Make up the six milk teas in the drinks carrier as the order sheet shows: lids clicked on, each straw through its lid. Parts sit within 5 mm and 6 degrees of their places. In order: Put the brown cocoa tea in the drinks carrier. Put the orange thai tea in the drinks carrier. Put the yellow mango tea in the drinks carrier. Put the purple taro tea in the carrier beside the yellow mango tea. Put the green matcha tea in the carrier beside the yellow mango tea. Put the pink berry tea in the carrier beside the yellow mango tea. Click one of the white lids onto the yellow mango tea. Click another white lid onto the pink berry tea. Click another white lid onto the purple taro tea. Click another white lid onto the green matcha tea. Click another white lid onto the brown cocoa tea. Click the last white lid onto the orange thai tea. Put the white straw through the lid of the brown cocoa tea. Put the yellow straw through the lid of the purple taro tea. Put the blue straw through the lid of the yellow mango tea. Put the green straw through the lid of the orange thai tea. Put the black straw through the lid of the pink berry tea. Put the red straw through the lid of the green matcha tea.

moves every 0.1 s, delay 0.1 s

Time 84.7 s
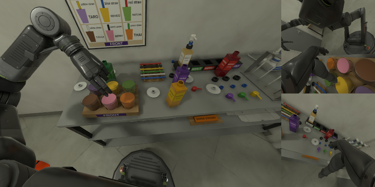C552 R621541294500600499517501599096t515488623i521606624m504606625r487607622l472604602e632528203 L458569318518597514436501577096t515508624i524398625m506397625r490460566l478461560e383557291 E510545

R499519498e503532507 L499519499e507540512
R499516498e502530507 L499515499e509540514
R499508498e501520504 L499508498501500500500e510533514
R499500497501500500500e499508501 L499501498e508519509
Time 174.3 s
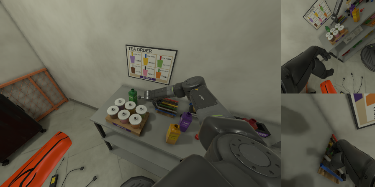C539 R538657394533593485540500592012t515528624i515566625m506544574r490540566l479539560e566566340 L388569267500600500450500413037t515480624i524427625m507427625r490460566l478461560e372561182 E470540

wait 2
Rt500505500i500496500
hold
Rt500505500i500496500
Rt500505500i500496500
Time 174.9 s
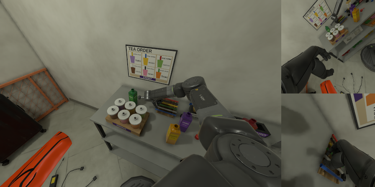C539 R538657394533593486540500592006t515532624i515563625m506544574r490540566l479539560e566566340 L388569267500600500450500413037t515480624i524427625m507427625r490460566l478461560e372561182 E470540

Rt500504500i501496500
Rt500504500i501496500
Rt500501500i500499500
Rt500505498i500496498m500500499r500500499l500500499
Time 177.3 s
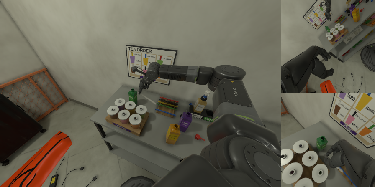C539 R497604381467592479495521598000t515537624i516558625m506545564r490542557l478541552e586549333 L388569267500600500450500413037t515480624i524427625m507427625r490460566l478461560e372561182 E470540

R470474489498492517500
R470476489499492518500
R469478489499492518500
R470481489498492518500
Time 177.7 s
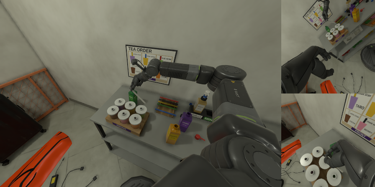C539 R483593377448581472479519596000t515537624i516558625m506545564r490542557l478541552e586549333 L388569267500600500450500413037t515480624i524427625m507427625r490460566l478461560e372561182 E470540

R469481489498492518500
R470484490498492518500
R470485490499492517500t502506498
R470486490499492517500e490509505
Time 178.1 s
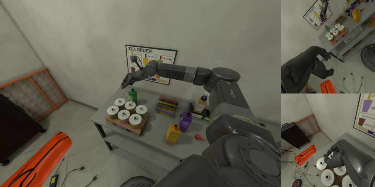C539 R470586372434565463463515592000t515537624i516558625m506545564r490542557l478541552e584552335 L388569267500600501450500413037t515480624i524427625m507427625r490460566l478461560e372561182 E470540

R470486489498492518500e487510506
R470488489498492518500e485518506
R471494489499493517500e484526505
R474503490499494515500e483530504
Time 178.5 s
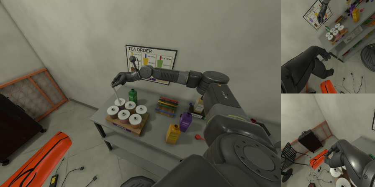C539 R457580367425547454450506587000t516538624i516558625m506545564r490542557l478541552e579557337 L388569267500600500450500413037t515480624i524427625m507427625r490460566l478461560e372561182 E470540

R481513493499495512500e487529501
R491519497e491526499
R498516499e496517498
R501509499500500501500e499507499
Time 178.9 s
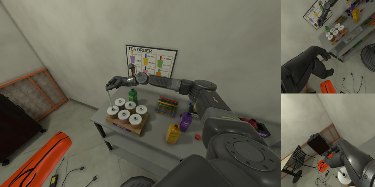C539 R450585365422536449445500584000t516538624i516558625m506545564r490542557l478541552e573568338 L388569267500600500450501413037t515480624i524427625m507427625r490460566l478461560e372561182 E470540

Re500501500
hold
R501499499
hold
hold
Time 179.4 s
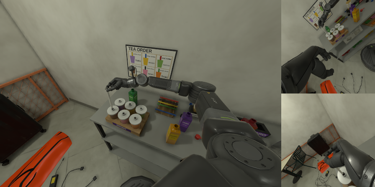C539 R450587365422536449445500584000t516538624i516558625m506545564r490542557l478541552e573570338 L388569267500600500450500413037t515480624i524427625m507427625r490460566l478461560e372561182 E470540

hold
R502499499
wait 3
R500501501
R500503503
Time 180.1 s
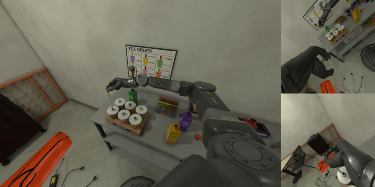C539 R450587365422536449445500584000t516538624i516558625m506545564r490542557l478541552e573570337 L388569267500600500450500413037t515480624i524427625m507427625r490460566l478461560e372561182 E470540

R501505502
R501505501
R501505500
R501504500
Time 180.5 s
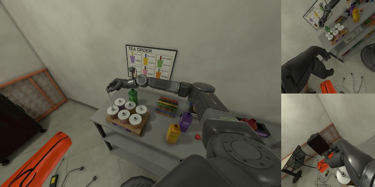C539 R450589365422536449445500584000t516538624i516558625m506545564r490542557l478541552e573572337 L388569267500600500450500413037t515480624i524427625m507427625r490460566l478461560e372561182 E470540

R501503499
hold
hold
Rt501505499i501493498
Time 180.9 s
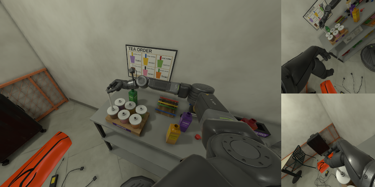C539 R450590365422536449445500584000t516538624i516558625m506545564r490542557l478541552e572573337 L388569267500600500450500413037t515480624i524427625m507427625r490460566l478461560e372561182 E470540

hold
R501503500
R501511499
R501521498501500500500
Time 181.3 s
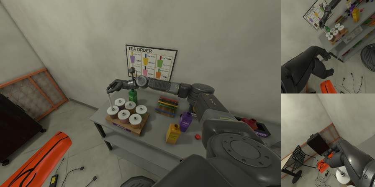C539 R450591365422536449445500584000t516537624i516558625m507545564r490542557l478541552e572573337 L388569267500600500450500413037t515480624i524427625m507427625r490460566l478461560e372561182 E470540

R501526498
R502530498502500501500
R502532498
R502533498
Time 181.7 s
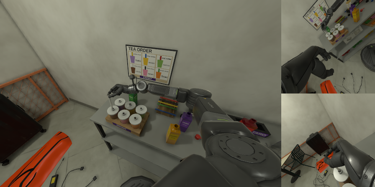C539 R450601365422536449445498584000t516537624i516558625m507545564r490542557l478541552e572580335 L388569267500600500450500413037t515480624i524427625m507427625r490460566l478461560e372561182 E470540

R501533498
R501530499
R501521500
R501513500
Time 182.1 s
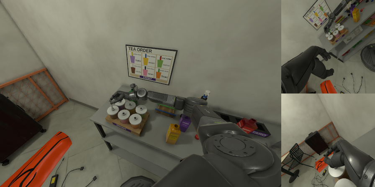C539 R450613364422536450445498584000t516537624i516558625m507545564r490542557l478541552e570590331 L388569267500600500450500413037t515480624i524427625m507427625r490460566l478461560e372561182 E470540

R501509500
R501506499
R501502500
hold
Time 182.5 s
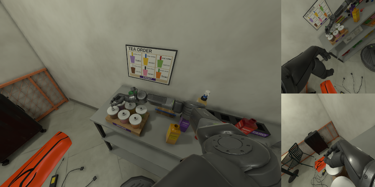C539 R451619364422536450445497584000t516537624i516558625m507545564r490542557l478541552e569594329 L388569267500600500450500413037t515480624i524427625m507427625r490460566l478461560e372561182 E470540

hold
Rt501505498i501495498
Rt500502500i500498500
Rt500499500i500501500
Rt500498500i500501500
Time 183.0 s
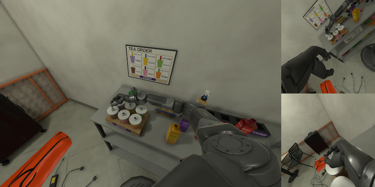C539 R451619364422536450445498584000t516537624i517558625m507545564r490542557l478541552e569594329 L388569267500600500450500413037t515480624i524427625m507427625r490460566l478461560e372561182 E470540

Rt500498500i500502500
Rt500498500i499502500
Rt500494500i499505500m500500502r500499501l500500501
R501497500t500494500i499505500m500498504r500500502
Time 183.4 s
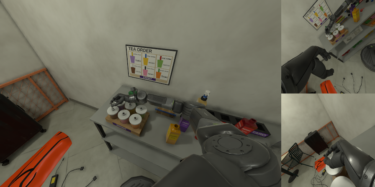C539 R451619364422536450445498584003t516534625i516560626m507545564r490542557l478541552e569594329 L388569267500600500450500413037t515480624i524427625m507427625r490460566l478461560e372561182 E470540

R501489500m500499503r500498506l501497503
R501479500m500498505l501498505e505483507
R505471501501501499500m500498504r500500504e510472511
R510469503501502496500m500499504r500500502e514463512
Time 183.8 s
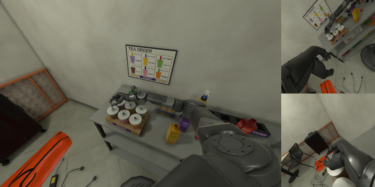C539 R450616364422536450445498584011t516529624i515565626m507543568r490540562l479539556e570591331 L388569267500600500450501413037t515480624i524427625m507427625r490460566l478461560e372561182 E470540

R520479508501504491500r500500502l500500502
R528490512501507486500m500501502
R535501515501508483500r500500502
R536505515501509483500t500499500r500500501
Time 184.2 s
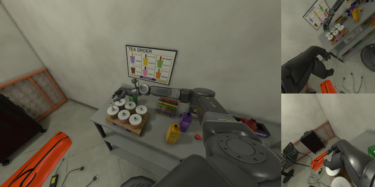C539 R457608368424546455450502587010t516528624i515566626m507542572r490540565l479539559e576574335 L388570267500600500450500413037t515480624i524427625m507427625r490460566l478461560e372561182 E470540

R536509515501509483500m500501501
R536509516501509483500
R535509516501509482500
R535510516501509482500e508486497
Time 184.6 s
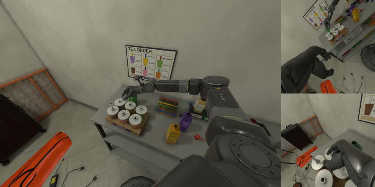C539 R472612375432564465463511592012t516528625i515566626m507543574r490540566l478539559e583561335 L388569267500600500450500413037t515480624i524427625m507427625r490460566l478461560e372561182 E470540

R535511516501508482500e507487497
R534511515501508483500
R534511516501508482500
R534511516501509482500
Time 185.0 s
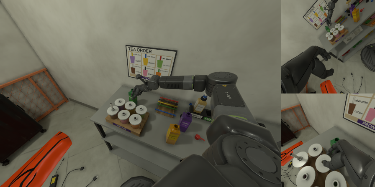C539 R487617382446580474478517596012t516528625i515566626m507543574r490540566l478539559e586556334 L388569267500600501450501413037t515480624i524427625m507427625r490460566l478461560e372561182 E470540

R533511516501509482500
R534511516502508482500
R533512515501508483500e495495503
R533512516501508483500e493495504
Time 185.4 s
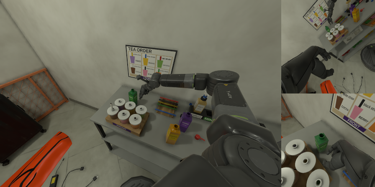C539 R501623389465592481495519598012t516528625i515566626m507543574r490540566l478539559e585554334 L388569267500600500450500413037t515480624i524427625m507427625r490460566l478461560e372561182 E470540

R533512516501508482500e492497504
R533512516502508482500e490498505
R533513516501509482500
R533514517501509482500
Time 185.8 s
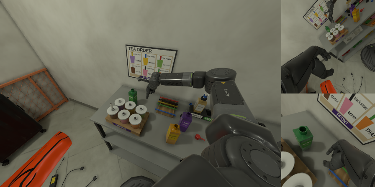C539 R515628395486598485510517598012t516528625i515566626m507543574r490540566l478539559e583552335 L388569267500600501450501413037t515480624i524427625m507427625r490460566l478461560e372561182 E470540

R533514516501508482500
R533514516502508483500
R533515516502508483500
R532518516501508483500
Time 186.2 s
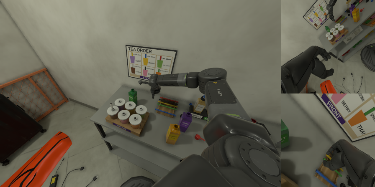C539 R528633402506599487524512596012t516528625i515566626m507543574r490540566l478539559e577554338 L388569267500600500450500413037t515480624i524427625m507427625r490460566l478461560e372561182 E470540

R531524516501508483500e472511509
R528531514501507485500
R517530509501505490500
R508525503
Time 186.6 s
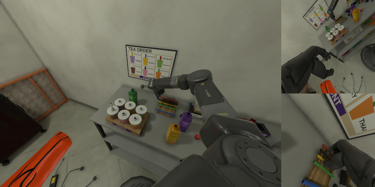C539 R542642408528595486536503593012t516528625i515566626m507543574r490540566l478539559e567559341 L388569267500600500450500413037t515480624i524427625m507427625r490460566l478461560e372561182 E470540

R502513500
R501504499
hold
hold
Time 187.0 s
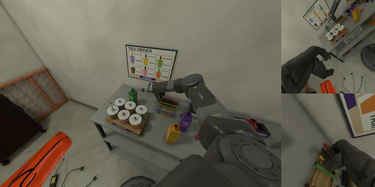C539 R545650410533593486539500592012t516528625i515566626m507543574r490540566l478539559e563563341 L388569267500600500450500413037t515480624i524427625m507427625r490460566l478461560e372561182 E470540

hold
R500504500
R500508500
R500511499
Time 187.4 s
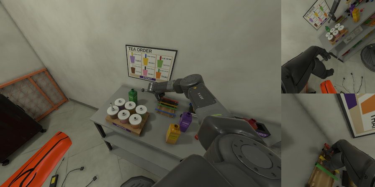C539 R545651410533593486539500592012t516528625i515566626m507543574r490540566l478539559e563564341 L388569267500600500450500413037t515480624i524427625m507427625r490460566l478461560e372561182 E470540

R500510499501500500500
R500511499
R500510500
hold
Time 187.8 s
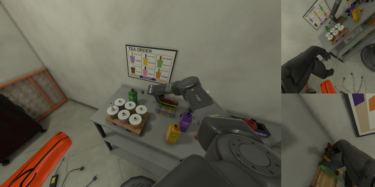C539 R545656410533593486539500592012t516528625i515566626m507543574r490540566l478539559e561567341 L388569267500600500450500413037t515480624i524427625m507427625r490460566l478461560e372561182 E470540

hold
R500499499
R501499499
hold
Rt499506500i500494500
hold
Ri501493500
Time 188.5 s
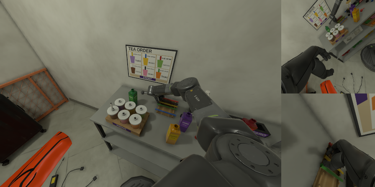C539 R545658410533593486539500592010t515529625i515564626m507543574r490540566l478539559e560568341 L388569267500600500450500413037t515480624i524427625m507427625r490460566l478461560e372561182 E470540

Rt500505500i501493500
Rt500505500i501493500
Rt500502499i500497499
Rt501506498i501493497m500500499r500500499
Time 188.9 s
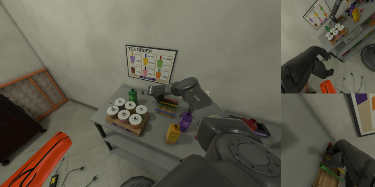C539 R545658410533593486539500592002t515534625i516558627m507543574r490540566l478539559e560568341 L388569267500600500450500413037t515480624i524427625m507427625r490460566l478461560e372561182 E470540

Rt501508497i501492496m500500497r500500497l501500497
R500494499t501509497i501492497
R500484499m500500497r500500497
R497470499501499502500i501493498m500500497r500500497l501501497
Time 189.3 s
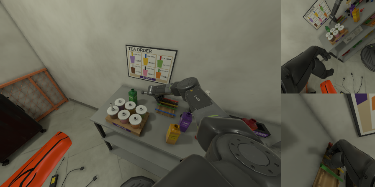C539 R545657410533593486539500592000t515535624i516556625m507544571r490540564l479539557e560568341 L388569267500600500450500413037t515480624i524427625m507427625r490460566l478461560e372561182 E470540

R492459497501499505500t500507498m500500497e519473499
R483454493502498510500m500500497r500500497e524470497
R475457490504498514500m500500497l500501498e526475494
R469461488505498517500e526481492
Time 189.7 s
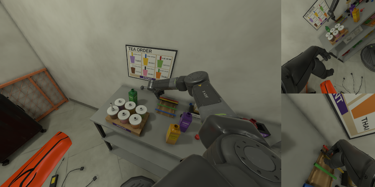C539 R542645410529595488538500592000t515535624i516555625m507544568r490540561l479540554e568558341 L388569267500600500450500413037t515480624i524427625m507427625r490460566l478461560e372561182 E470540

R467465488505497519500m500501498r500501498e522486493
R466467488504497519500
R466469488504497520500
R466468488505497520500i501494498r499501499l500501500
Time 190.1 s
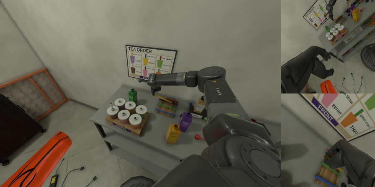C539 R529630405505600495534503594000t515535624i516555625m507544565r490541558l479540552e577552338 L388569267500600500450500413037t515480624i524427625m507427625r490460566l478461560e372561182 E470540

R467469488505497519500t501505499i501495499r499501500
R466469488505497519500m500499501l500500501
R466471489505497519500t501504499i501496499m500499502r500500502e509497496
R466471489505497520500l500499502e507497496
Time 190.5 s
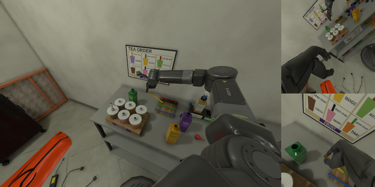C539 R512616400475597502529505596000t515535624i516556626m507545565r490542558l478541553e583550335 L388569267500600500450500413037t515480624i524427625m507427625r490460566l478461560e372561182 E470540

R466471489505497520500t500505499e506498497
R466471488505497519500e505500498
R466471488505497519500e503501499
R466471488505497520500e501501501
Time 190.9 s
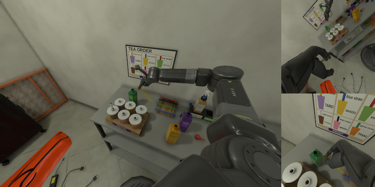C539 R497604396450586508523505597000t515535624i517556626m507544567r490542560l478540554e585549334 L388569267500600500450500413037t515480624i524427625m507427625r490460566l478461560e372561182 E470540

R466472489505497520500e498504500
R465473488505497520500e496506502
R465475488505497519500 Le500500501
R465475488505497519500
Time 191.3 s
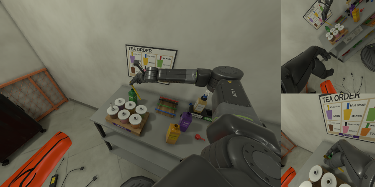C539 R482591391428569511518504598000t515535625i517556626m507544567r490542560l478540554e585550334 L388569267500600500450500413037t515480624i524427625m507427625r490460566l478461560e372561182 E470540

R465475489505497519500
R467484489505498518500
R471493491504498517500
R479505493503498513500
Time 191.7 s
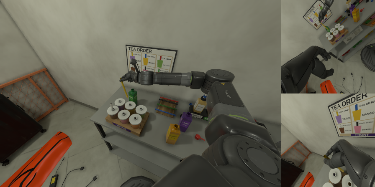C539 R466582387413547511514501599000t515535625i517556626m507544567r490542560l478540554e581555336 L388569267500600500450500413037t515480624i524427625m507427625r490460566l478461560e372561182 E470540

R489515496502499507500t501506498i500494498m500500501l501500500
R497516498
R500510499500500501500
hold
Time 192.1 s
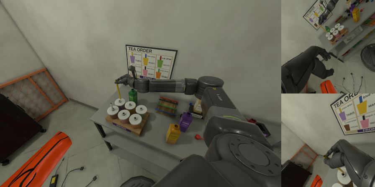C539 R460585385408536511512500599000t515535624i516556626m507544567r490542560l478540554e577563337 L388569267500600500450500413037t515480624i524427625m507427625r490460566l478461560e372561182 E470540

hold
R498501499e497506500
R495504498e496510500
R495506498e495511500
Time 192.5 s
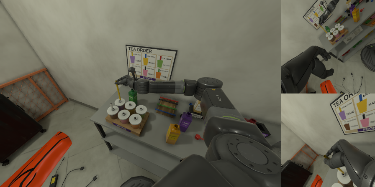C539 R460587385407536511512500599000t515535624i516556626m507544568r490542560l479540554e577565337 L388569267500600500450500413037t515480624i524427625m507427625r490460566l478461560e372561182 E470540

R499505499e498509499
R501505500
R501505500
R501503500
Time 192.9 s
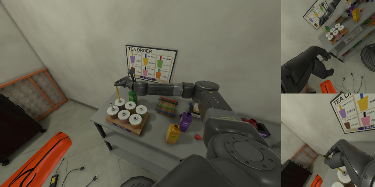C539 R459589384407536511512500599000t515535624i516556626m507544568r490542560l479540554e576569337 L388569267500600500450500413037t515480624i524427625m507427625r490460566l478461560e372561182 E470540

hold
hold
R502507500e500509498
R502516500e500518496
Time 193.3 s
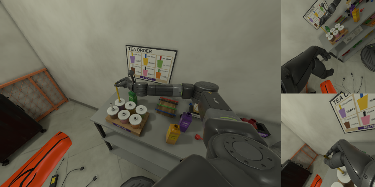C539 R459591385407536511512500599000t515535624i516556626m507544568r490542560l479540554e576570337 L388569267500600500450500413037t515480624i524427625m507427625r490460566l478461560e372561182 E470540

R503525501499500501500e500523494
R503528502e500528491
R504531502499500502500e499533488
R503534500e498533487
